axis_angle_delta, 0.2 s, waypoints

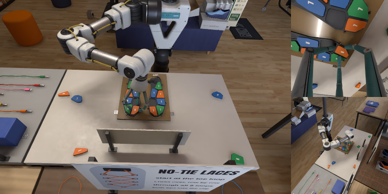R 493 -183 32, 7 -11 -99, 98 -19 9, 39, tips 0 -24 199, 23 14 200, -24 13 199. Base. Camera 992 -161 733, -63 3 -78, 1 100 3

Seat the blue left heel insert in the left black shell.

position: -0.1 -0.4 0.9; rotation: 0.72 0.53 -0.45 3.9; gripper: 4.6; thumb: 0.0 -0.6 0.0; index: 0.4 0.2 0.0; middle: -0.4 0.2 0.0
